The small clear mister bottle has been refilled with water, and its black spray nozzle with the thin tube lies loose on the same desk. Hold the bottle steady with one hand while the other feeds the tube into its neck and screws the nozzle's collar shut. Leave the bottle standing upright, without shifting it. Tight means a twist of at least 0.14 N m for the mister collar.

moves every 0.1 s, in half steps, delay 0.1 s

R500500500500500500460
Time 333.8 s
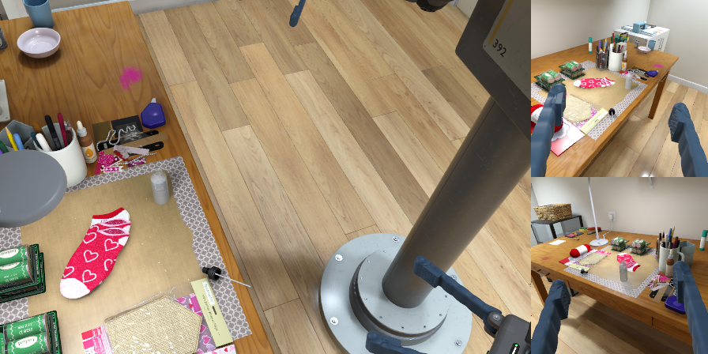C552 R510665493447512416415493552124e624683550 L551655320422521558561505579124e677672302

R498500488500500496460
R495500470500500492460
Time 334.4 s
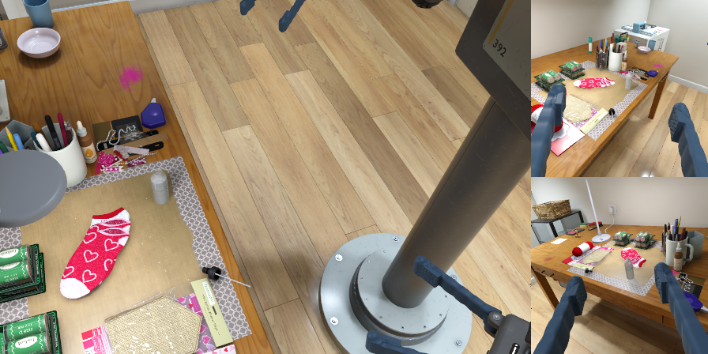C552 R508666480449521417415505553084e618680553 L551655320422521558561505579124e677672302

R477504361504510442460e371456527
R477506357506514436460e347452514
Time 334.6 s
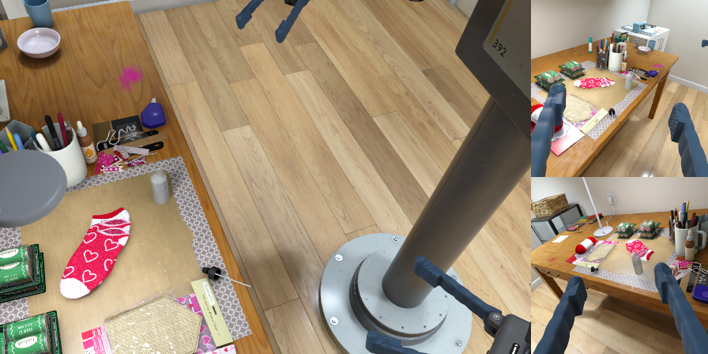C552 R506666469451530418418517555068e608677555 L551655320422521558561505579124e677672302

R477508361508518434472e332452496
R477512367508520434500e325460470
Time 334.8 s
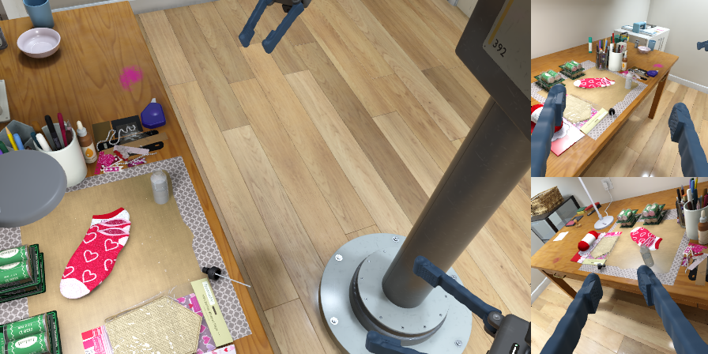C552 R504667457455540420425531558044e595674556 L551655320422521558561505579124e677672302

R477518373510524434500e326480432
R477524371513528432500e328494396
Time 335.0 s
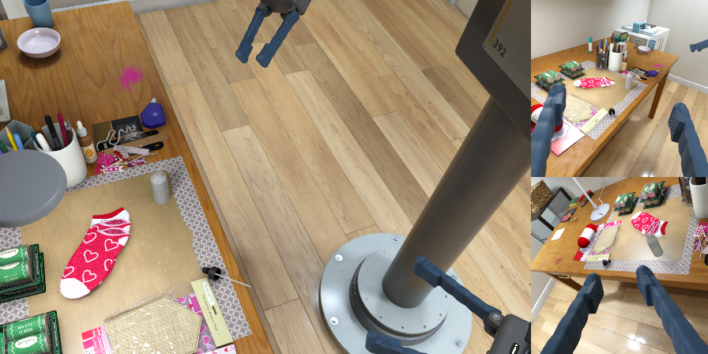C552 R502669447458550424435542563040e581671552 L551655320422522558561505579124e677672302

R475528367515532430500
R475532363515536430500
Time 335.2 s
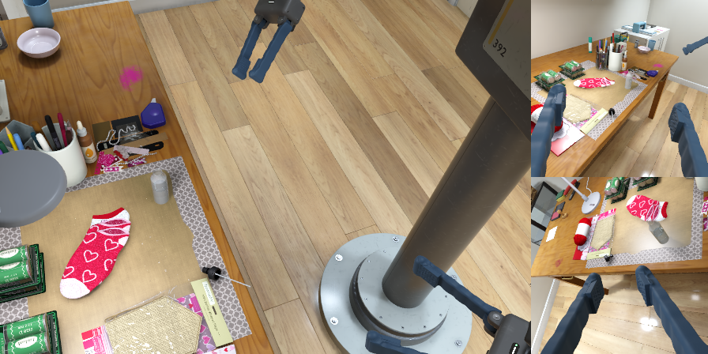C552 R501670439462557428446549568040e574672547 L551655320422522558561505579124e677672302

R479538363519538433500
R481542363520540435500e370458347
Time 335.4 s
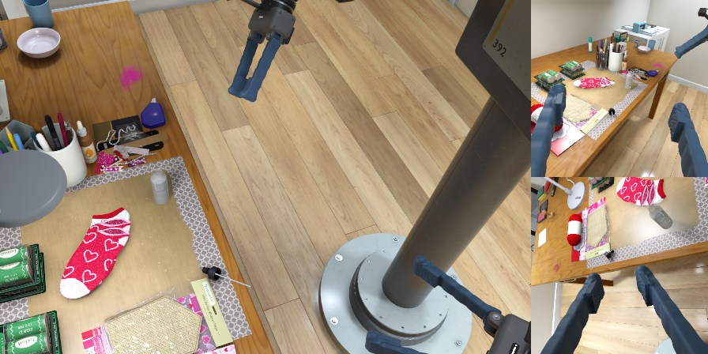C552 R498674425469570435468557576040e555671529 L551655320422522558561505579124e677672302

R481546365522542439500e381436354
R481552369522544441500e395420360
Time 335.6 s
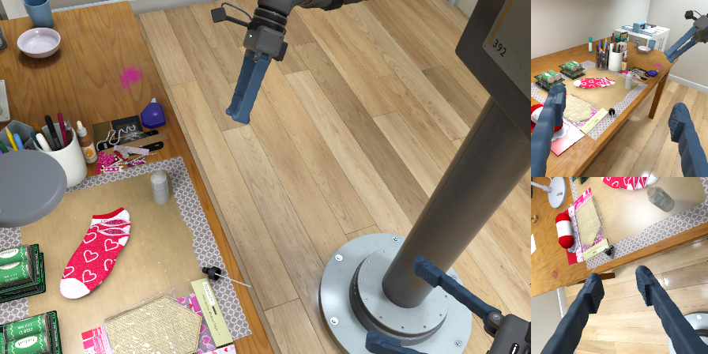C552 R497677416474576441482557580040e550669523 L551655320422522558561505579124e677672302

R481556373524544445500e411414361
R481562377524544449500e427414357
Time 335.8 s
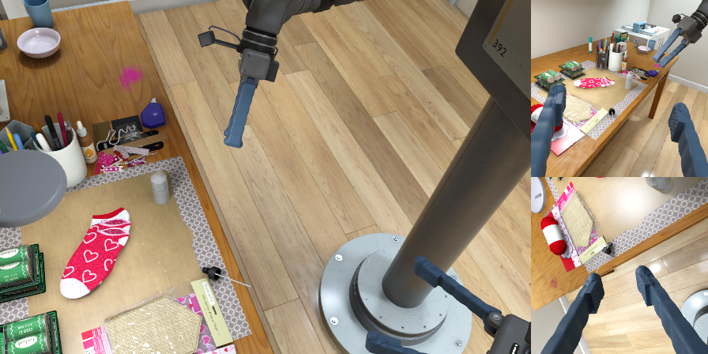C552 R495683403483585451506551586040e537660506 L551655320422522558561505579124e677672302

R480564379524542455500e448424350
R480568383523542461500e470442341
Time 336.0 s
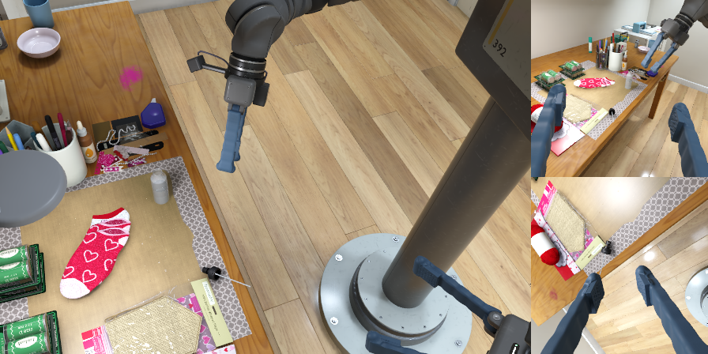C552 R494688393490590459523543587040e532653494 L551655320422522558561505579124e677672302

R482572387523538465500e486450337
R484576393521536469500e504460334
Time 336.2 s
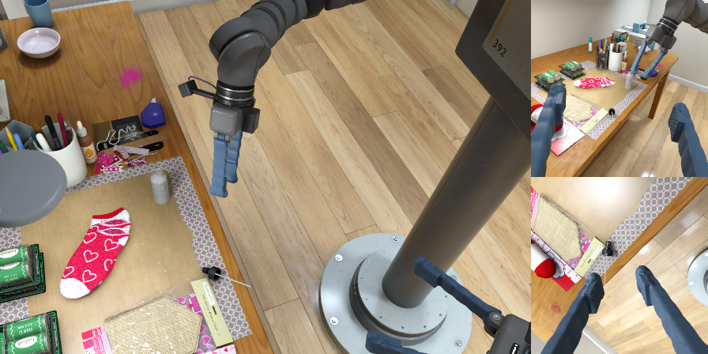C552 R492694384495594466537533587040e530649480 L551655320422521558561505579124e677672302

R486582403517530475500
R489588416513522482500
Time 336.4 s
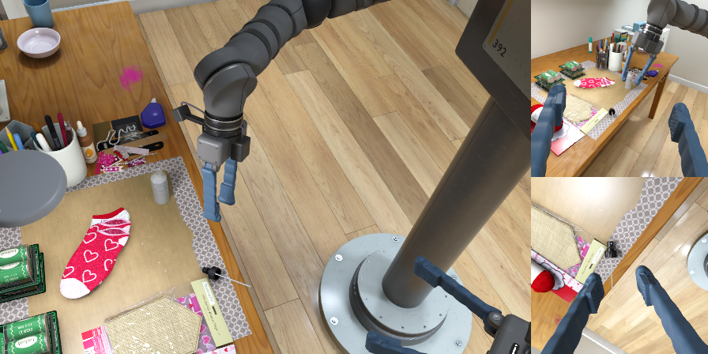C552 R490700376500596472548525584040e531645467 L551655320422521558561505579124e677672302

R494588434508514490500
R498580456
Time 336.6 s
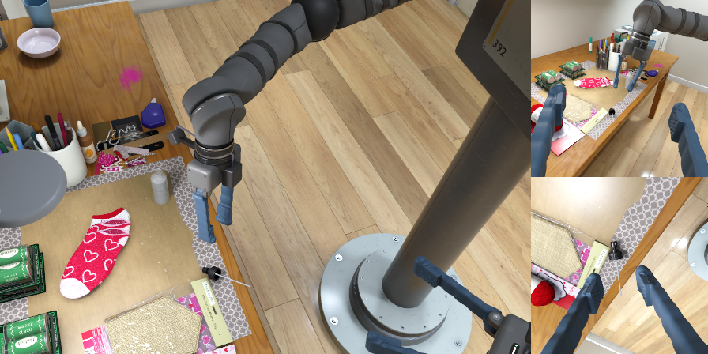C552 R490707370503597475553520583040e534645456 L551655320422521558561505579124e677672302

R501562474
R500540488
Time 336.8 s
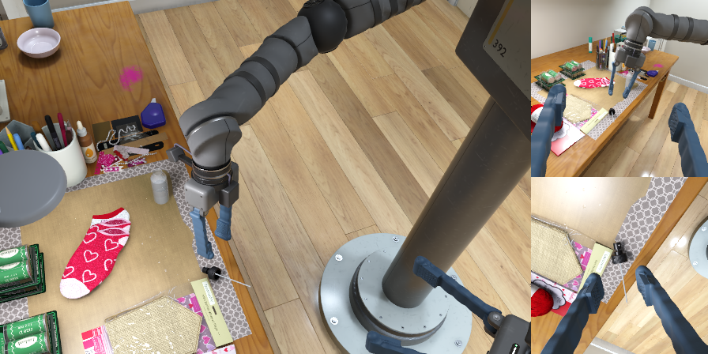C552 R490712368503597476554519582040e537646451 L551655320422521558561505579124e677672302

hold
hold
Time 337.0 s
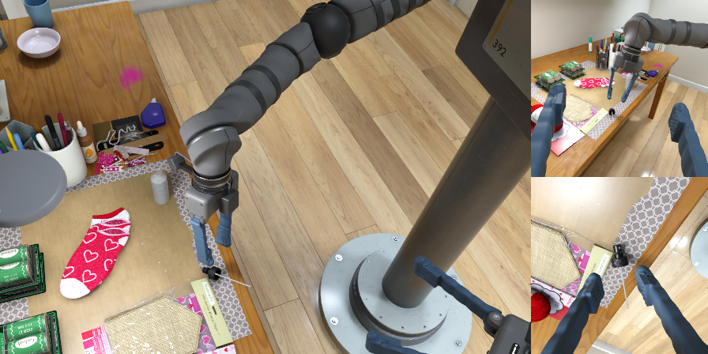C552 R490714367503597476554519582040e537646450 L551655320422521558561505579124e677672302

hold
hold
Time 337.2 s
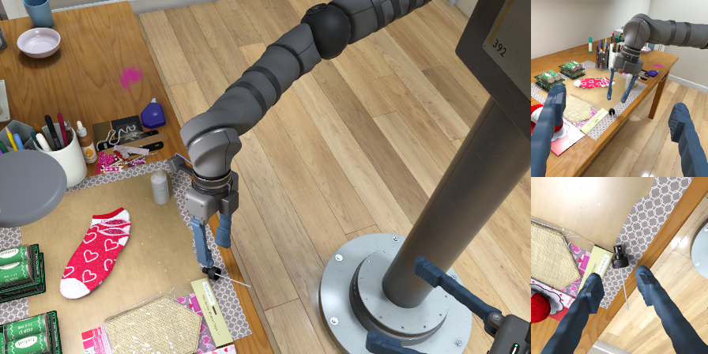C552 R490715367503597475554519582040e537647450 L551655320422521558561505579124e677672302

R502514496
R502530492498500500500
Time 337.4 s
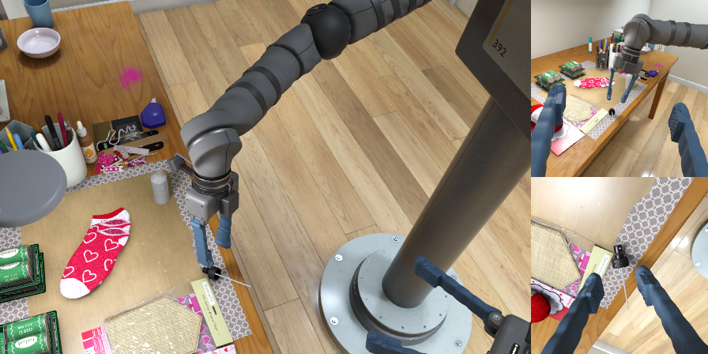C552 R490715367503597475554519582040e537647450 L551655320422521558561505579124e677672302

R502546488
R503554484
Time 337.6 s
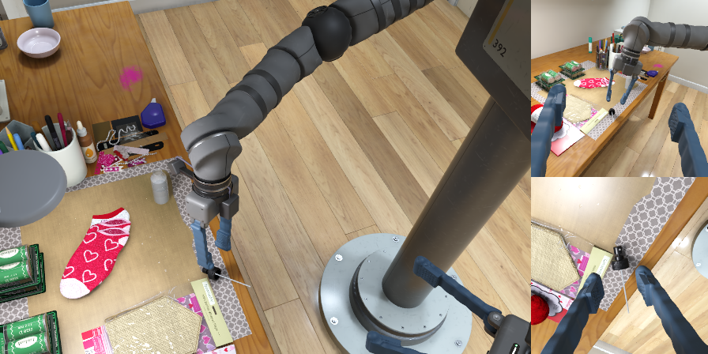C552 R490718366503597475554520582040e539648448 L551655320422521558561505579124e677672302

R503556484
R503554484
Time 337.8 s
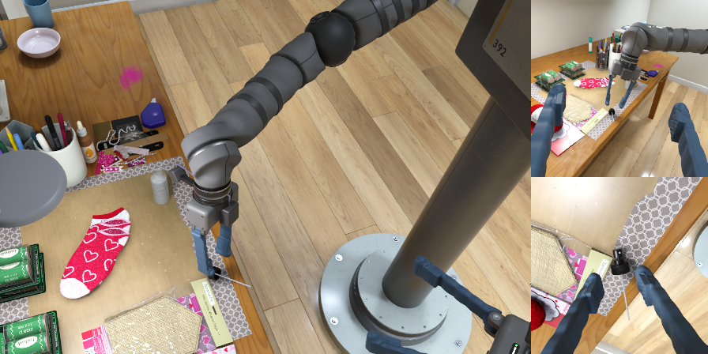C552 R490723364503597474554520582040e541649445 L551655320422521558561505579124e677672302

R502550488
R500544490
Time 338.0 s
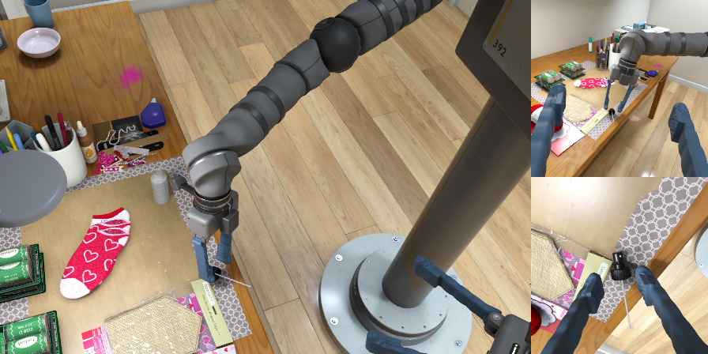C552 R490727363503597474554520582040e543649441 L551655320422521558561505579124e677672302

R500530492
hold
